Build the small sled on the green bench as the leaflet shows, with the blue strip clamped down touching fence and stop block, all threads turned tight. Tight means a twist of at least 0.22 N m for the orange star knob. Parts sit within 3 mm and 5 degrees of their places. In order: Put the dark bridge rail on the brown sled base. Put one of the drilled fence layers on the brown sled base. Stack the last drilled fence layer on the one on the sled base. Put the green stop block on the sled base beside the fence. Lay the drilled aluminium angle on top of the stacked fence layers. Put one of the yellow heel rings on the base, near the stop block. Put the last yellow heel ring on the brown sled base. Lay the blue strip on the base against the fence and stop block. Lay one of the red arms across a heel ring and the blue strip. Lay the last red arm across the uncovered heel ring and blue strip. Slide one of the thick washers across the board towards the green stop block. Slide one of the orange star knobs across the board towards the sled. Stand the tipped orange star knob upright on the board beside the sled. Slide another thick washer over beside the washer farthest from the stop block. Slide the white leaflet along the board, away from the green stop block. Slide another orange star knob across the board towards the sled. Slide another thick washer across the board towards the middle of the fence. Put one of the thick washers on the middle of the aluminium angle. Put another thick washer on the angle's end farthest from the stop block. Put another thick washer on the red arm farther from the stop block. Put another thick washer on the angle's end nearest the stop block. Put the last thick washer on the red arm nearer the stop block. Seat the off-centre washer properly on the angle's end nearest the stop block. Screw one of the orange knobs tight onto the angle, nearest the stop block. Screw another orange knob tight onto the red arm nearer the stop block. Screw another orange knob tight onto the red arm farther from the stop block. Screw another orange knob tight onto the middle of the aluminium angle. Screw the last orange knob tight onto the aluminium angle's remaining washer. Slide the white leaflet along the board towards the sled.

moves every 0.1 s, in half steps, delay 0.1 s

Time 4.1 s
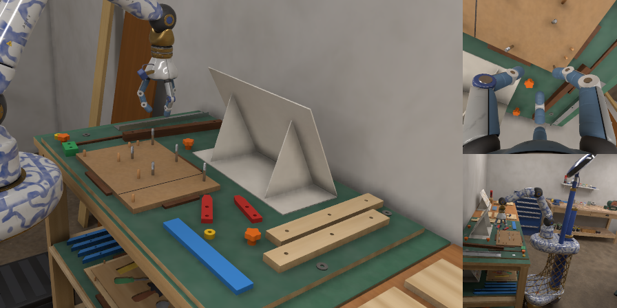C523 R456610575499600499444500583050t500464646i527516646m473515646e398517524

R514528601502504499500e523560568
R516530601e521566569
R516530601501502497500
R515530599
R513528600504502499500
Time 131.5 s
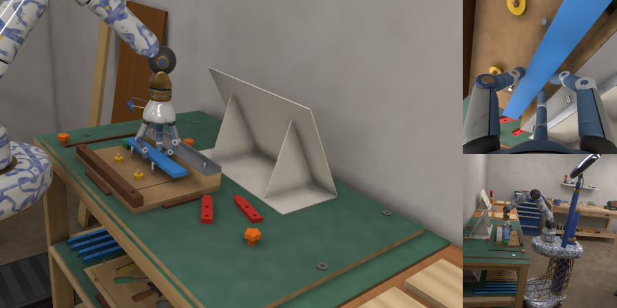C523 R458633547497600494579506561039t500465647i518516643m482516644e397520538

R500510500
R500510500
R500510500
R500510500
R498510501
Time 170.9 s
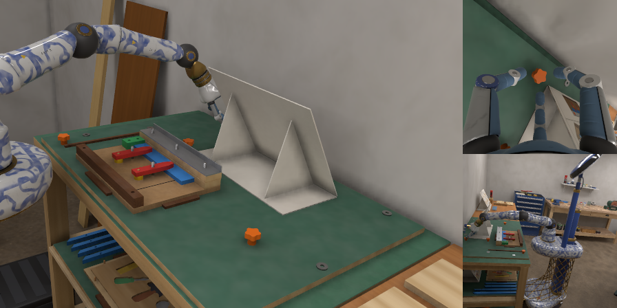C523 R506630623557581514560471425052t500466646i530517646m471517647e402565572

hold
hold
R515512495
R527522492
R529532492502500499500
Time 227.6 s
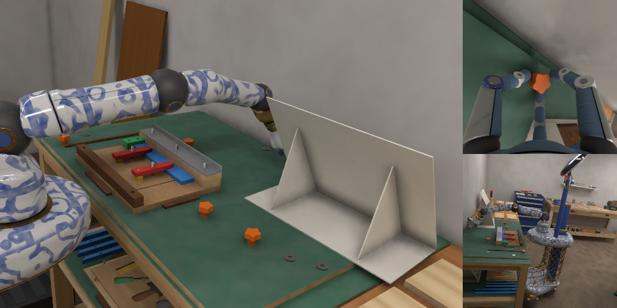C523 R561641565559579514559469425037t500474646i523513647m477513646e469575498

R439500486t500497501
R433500486
R433500486
R433502486
R431502487t500498501
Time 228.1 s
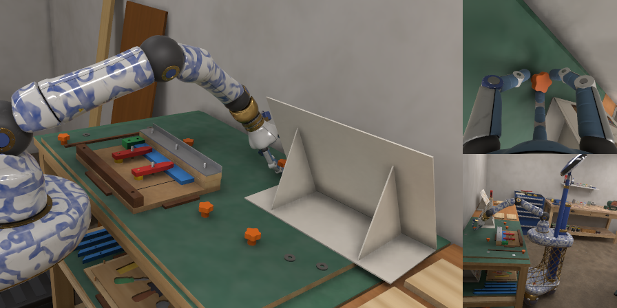C523 R545641562560579515559469425038t500473647i523513647m477513646e467556492

R432502489
R432500489
R432502489
R432502489
R436502489
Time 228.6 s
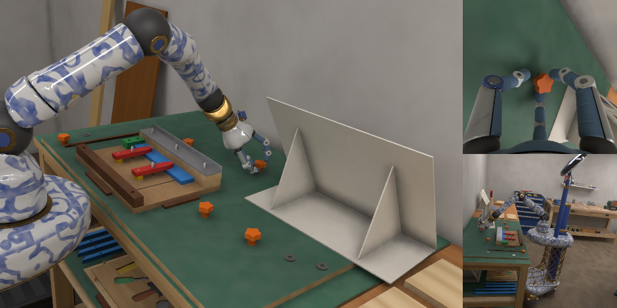C523 R526641558559579515559470425037t500474647i523513647m477513646e460543491

R446500492500500500500
R460500495
R480500497
Rt500499500
hold
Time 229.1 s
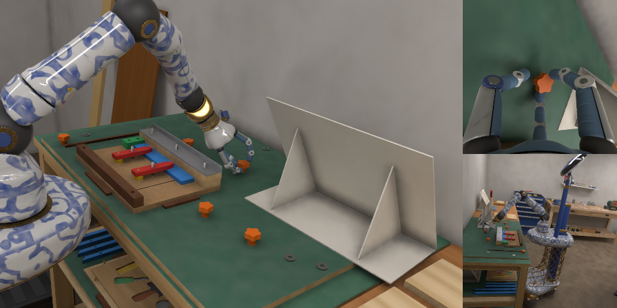C523 R516641556559579515559470425038t500473647i523513647m477514646e454536491

hold
Rt500495500i504502500m496502500
Rt500493500i504503500m495502500
Rt500492500m496502500
hold
R498500501t500494501
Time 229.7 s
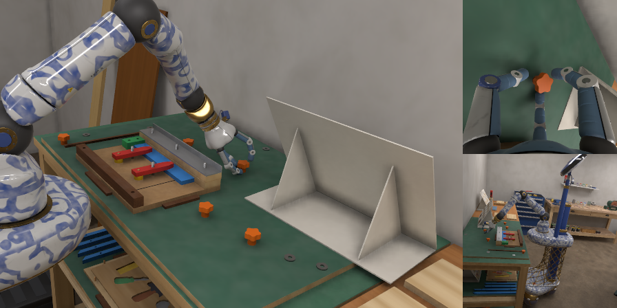C523 R516641556559579515559470425046t500470646i527515647m473515646e455536491

R492494501
R482486498t500495501
R472472493t500498500
R469470492t500503500
R482482496t500504500
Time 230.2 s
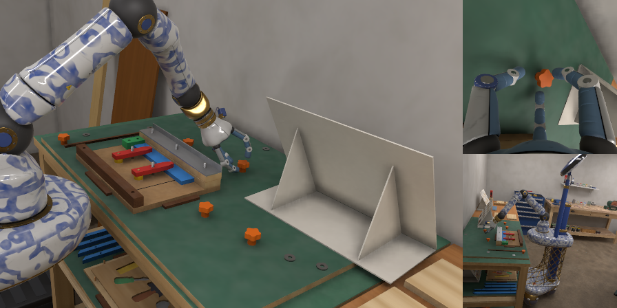C523 R512638556559579515559470425051t500464647i527516647m472516646e452533490

hold
Rt500502500
hold
R500492500t500505500i496497500m504498500
R503472501t500510500i491495500m509495500
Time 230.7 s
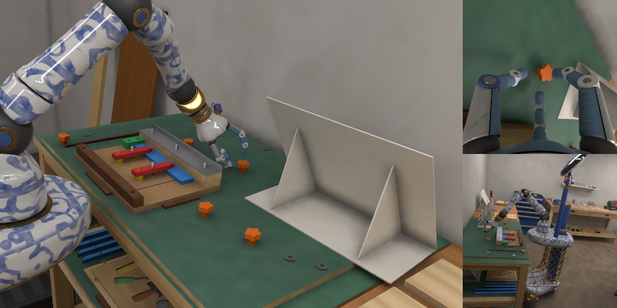C523 R510636555559579515559470425048t500468647i527516647m472516646e450531489

R510462511501498502500t500512500i489494500m510494500
R528474535505486507500t500513500i489494500m510494500
R547492557508476510500m508496500
R557502569510472511500t500504498i495497498m505497498
R558506572514470510500t500502500i499499500m501500500
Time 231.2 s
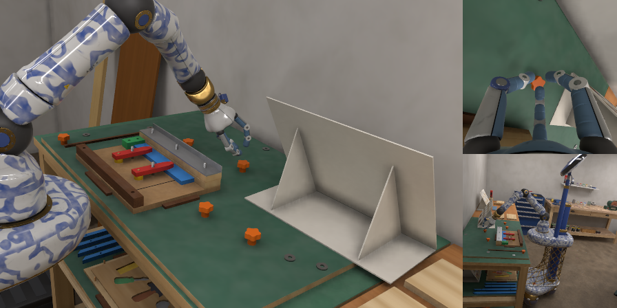C523 R515630562554581522567474430020t500483647i515509647m484509647e453533487

R559506574515470507500i499499500m501499500
R559506574515470507500t500503499i496498499m503498499
R558508572517470505500t500501500i499500500m500500501
R552508560516474503500t500501500i499499500m501500500
R537504544513482502500t500502500i498498499m503499499
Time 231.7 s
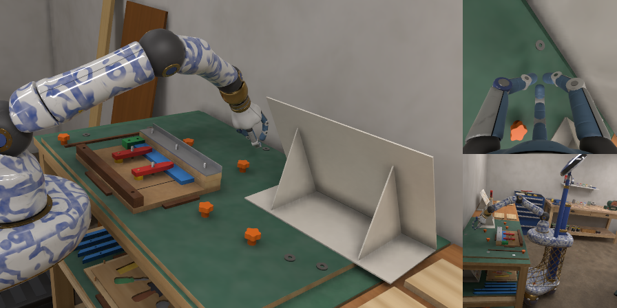C523 R530631582539581544584487448012t500487646i511507646m487507646e469555486

R523502528509488501500t500499500i501500500m501500500
R512502515506494498500t500503499i496498498m504498498
Rt500500501i501501501m499500501
Rt500501500i499500500m501499500
Rt500502499i498499499m502498499
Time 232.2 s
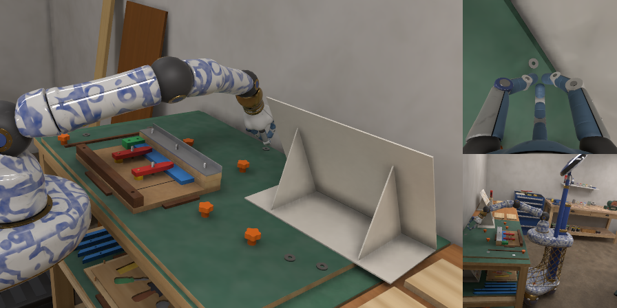C523 R536632589534578552589491455009t500488646i510506645m489507645e472566488

Rt500499500i501500501m500500501
hold
hold
R501508515
R505516532
R508524546
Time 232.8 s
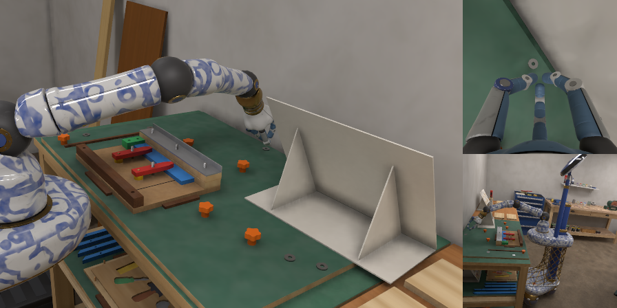C523 R536633590534578552589491455010t500487646i511506647m489507647e472567489

R508528550
R504528541502498499500
R503524526
R503514509
R501504504500502500500
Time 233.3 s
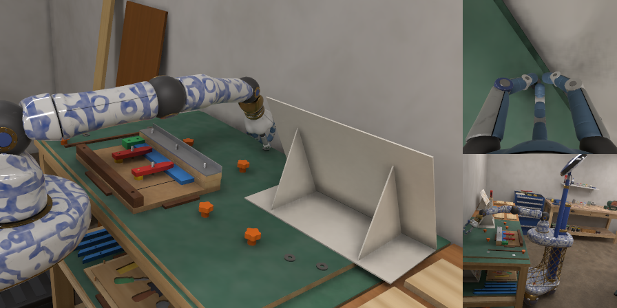C523 R537640601533578553590491456010t500487646i511506647m489507647e467580503

hold
hold
R500500500
R500502500
R500506500
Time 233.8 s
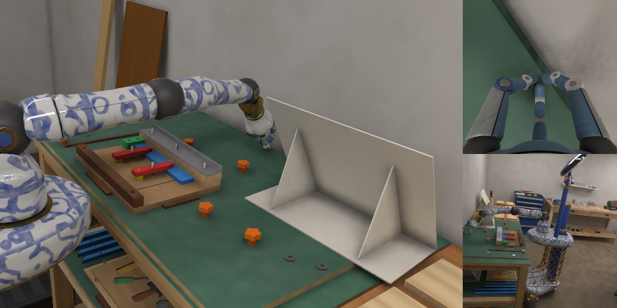C523 R537640601534578553589491456010t500487646i511506647m489507647e467582504

R500508500
R500510500
R500498500m499500500
R500496500m497500501
hold
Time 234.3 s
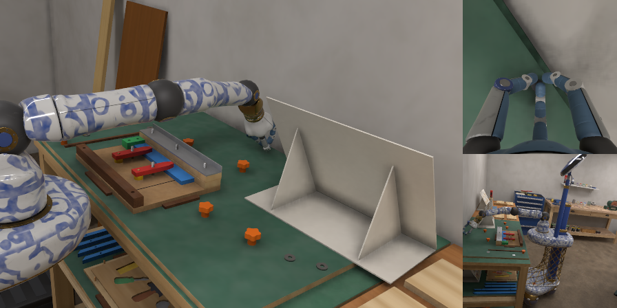C523 R537641601534578553589491456009t500487646i511506647m491506646e467582504

Rm499500500
hold
hold
R500504500
R500508500
R497506499
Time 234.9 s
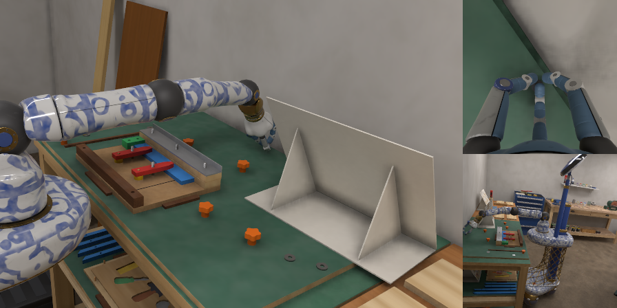C523 R537641601534578553589491456009t500487646i511506647m490506646e467582504

R495504498
R492502496m496501502
R490502495
Rm495500503
Rm494500503
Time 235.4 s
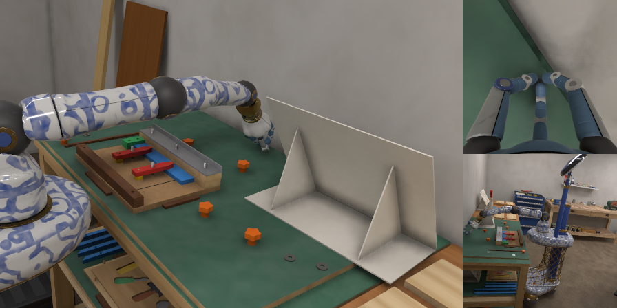C523 R536642601534578553589491456009t500487646i511506647m492507645e468580502

Rm493500503
Rm492500503
R496502499
R480502492m491500503
R463502486m490500503
R445502478500500500500m490500503
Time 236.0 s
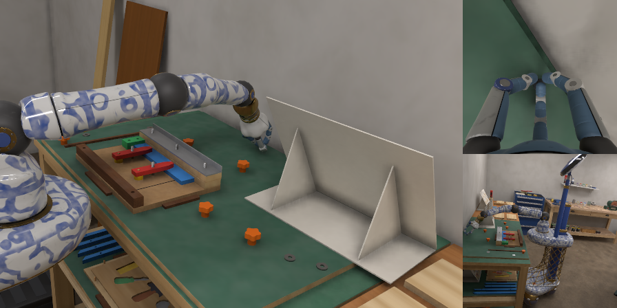C523 R533642600534578553589491456009t500487646i511506647m492507646e469577500

R430502472m490500503
R424504468m490499503
R426504467m490499503
R425504470
R426504472m490499503e458426507
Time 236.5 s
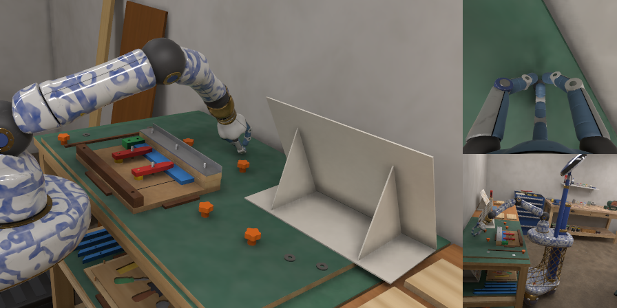C523 R515641592535577553589491456010t500487646i511506647m490507646e468557491

R426504472m489498503e447426517
R428504473e446436520
R440504475e456452514
R453504481e474470503
R473504491e489488500
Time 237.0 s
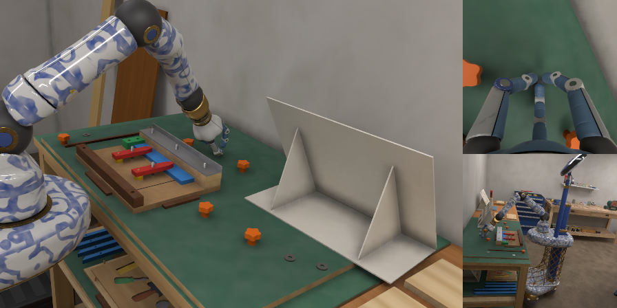C523 R498641585534578553589491456010t500487646i511506647m489506647e455539495

R489506498501500502500e498498501
R496506499e501502502
R498504501500500500500m490500503
hold
hold
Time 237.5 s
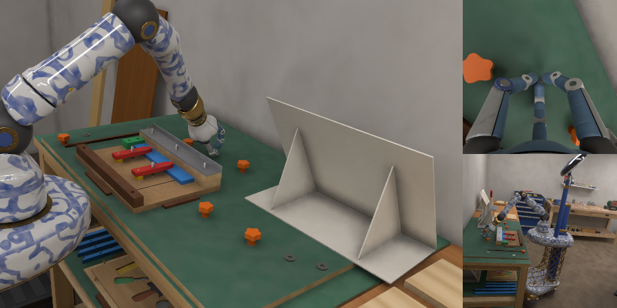C523 R496641584534578553589491456010t500487646i511506647m489505646e454537494

R498486501
R498466501m489501503
R500444500m495502502
R500434500m506501498
R500442500m509500498
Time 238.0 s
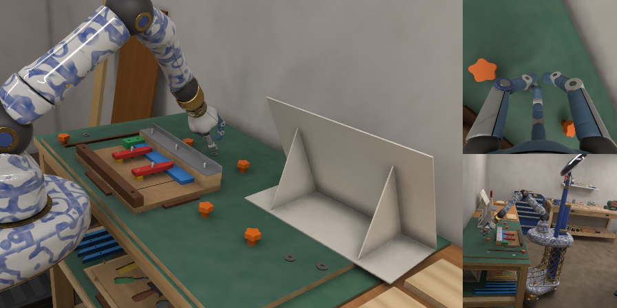C523 R496633584534577553589491456016t500487646i511506647m480507649e451533493

R500458500
R501478502m504500499
R500492500m502500499
R500500500
hold
hold
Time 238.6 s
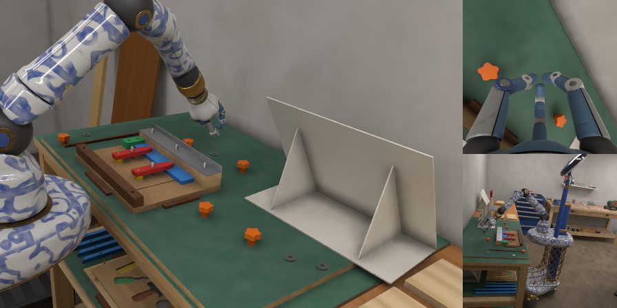C523 R496625584534577553589491456010t500487646i511506647m489506647e452531487

Rt500490503i508505503m491505503
Rt500469507i527516507m473516507
Rt500450505i544526505m456525505
Rt500446499i547527499m453527499
Rt500461494i531518496
Ri517510495m482511495
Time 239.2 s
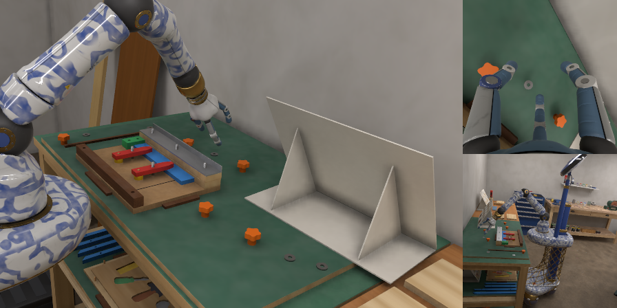C523 R496625584534577553589491456082t500449654i542524654m459524654e452531487

Rt500491496i511507495m489507495
Rm493504497
hold
Rt500499500
Rt500499500
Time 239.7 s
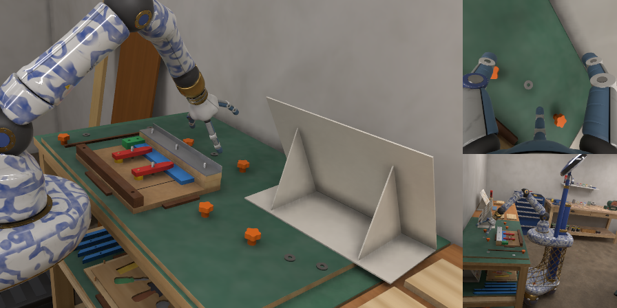C523 R496625584534577553589491456142t500419647i570541647m430541647e452531487

R500500500499502503500t500505500i498498500m502499500
R500500500495508510500t500512500i493495500m507496500
R503502501492518520500t500512500i490494500m510494500
R503502501489528529500t500510500i490494500m509495500
R503504501485536535500t500507500i490495500m509495500
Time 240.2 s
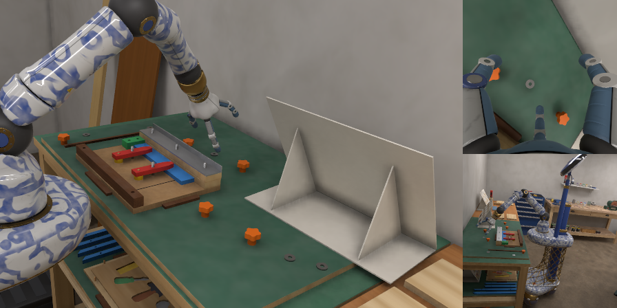C523 R496625584532580550588495452135t500426647i566538647m434538647e455533486

R501504502480542539500t500505500i490494500m509495500
R501504502478546538500t500504500i490494500m509495500
R501504502477548536500t500505500i490494500m509495500
R501504502476550532500t500507500i490494500m509495500
R503506501474546527500t500508500i490494500m509494500
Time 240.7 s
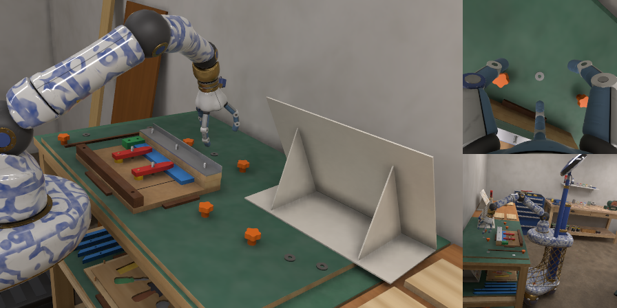C523 R496627584514596523559511420103t500437647i549528647m449530647e459545495

R503504503474542522500t500508500i490494497m510494500
R501504502480532514500t500508500i490494493m510494497
R500504500486522507500t500508499i489494489m510494492
R499500498491512503500t500508500i489494489m510494489
R500500500t500510496i490495492m510494488
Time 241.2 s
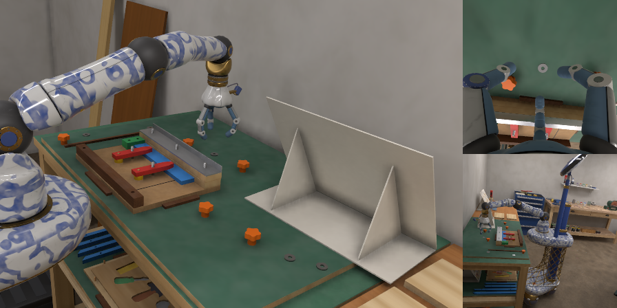C523 R496629583500600502528502404071t500449647i533519640m464521644e456562511

Rt500512492i497498496m510495493
Rt500512488i498499498m503498496
Rt500512490i497498500m502499499
Rt500510493m503498499
Rt500506499i499500500m502499500
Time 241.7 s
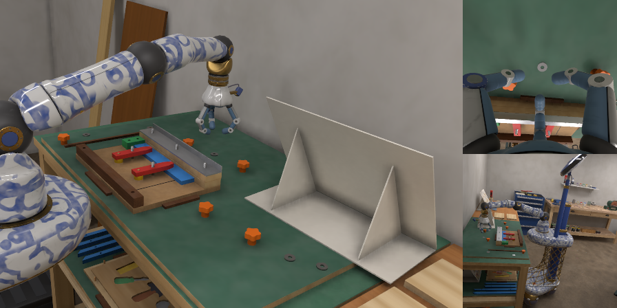C523 R496629583500600500526500403045t500467635i525514633m475515633e455564513

Rt500496503i497499498m504498498
Rt500494502i499500500m501499500
Rt500500498
Rt500504497i501500501m500500501
hold
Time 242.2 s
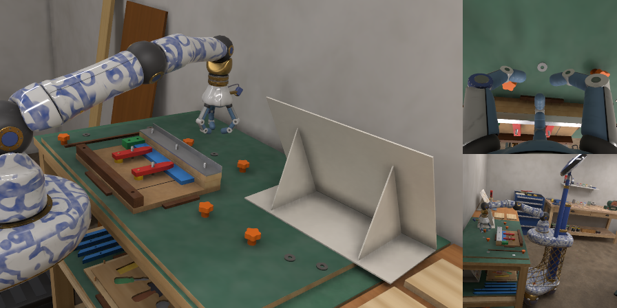C523 R496629583500600500526500404040t500468635i522513632m478513632e455563513

Rt500504499
hold
hold
R501520497
R501544496
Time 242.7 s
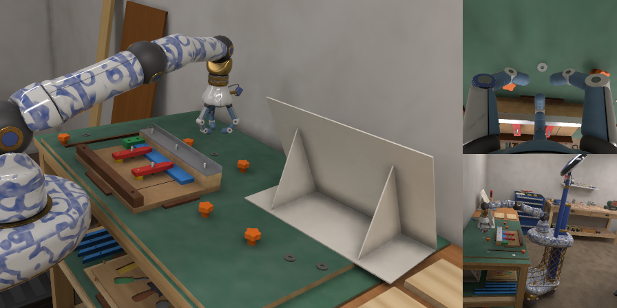C523 R496629583500600500526500404036t500474632i523513633m478513633e455563513

R502560495
R502564495
R502554495
R501540497
R500522500
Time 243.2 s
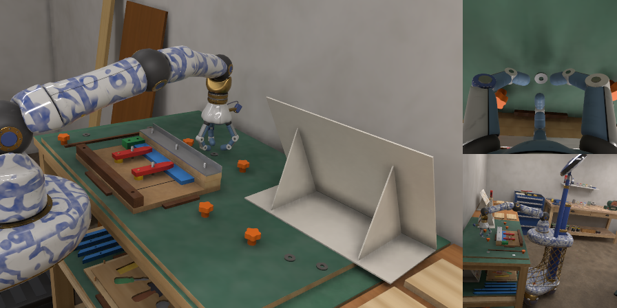C523 R496643582500600499526499403036t500474632i523513633m478513633e458568512

hold
hold
hold
R500500500
R500502500
R500504500
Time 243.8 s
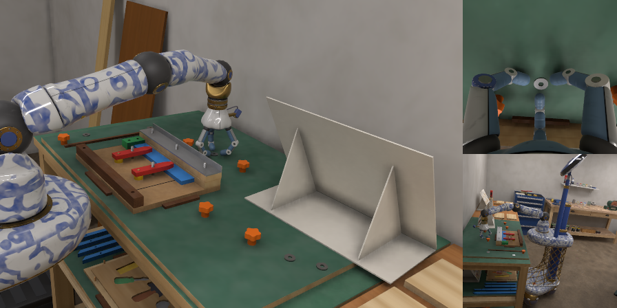C523 R496646582500600500526500403036t500474632i523513633m478513633e458569512

R500506500
hold
R500504500
R500500500
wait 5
Rt500504500i496498500m504498500
hold
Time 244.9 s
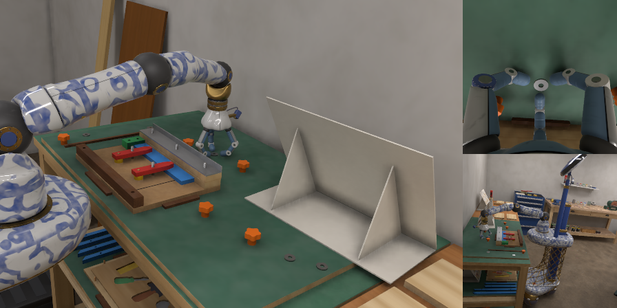C523 R496647582500600500526500403036t500474632i523513633m478513633e458569512

Ri496498500m504498500
R500502500t500503500i496498500m504497500
Rt500503500i496498500m504497500
Ri496498500m504498500
Rt500503500i496498500m504498500
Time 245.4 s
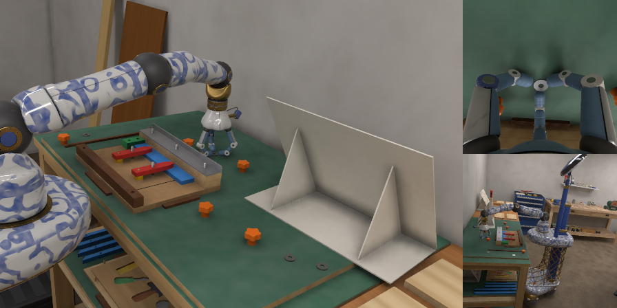C523 R496647582500600500526500403024t500479632i517510632m483509633e458569512

Rt500503500i496498500m504498500
Rt500504500i501500500m500501500
Rt500504501
Rt500499500i499500499m501500499
Rt500500499i495498498m504497498
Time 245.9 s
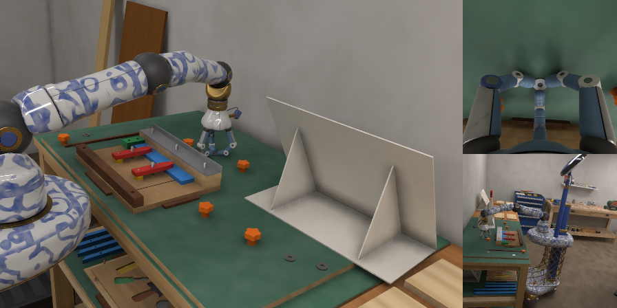C523 R496647582500600500526500403019t500484632i516509633m485509633e458569512

Rt500501499i494497497m506495497
Rm506497497
Rt500502499
hold
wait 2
R500474500
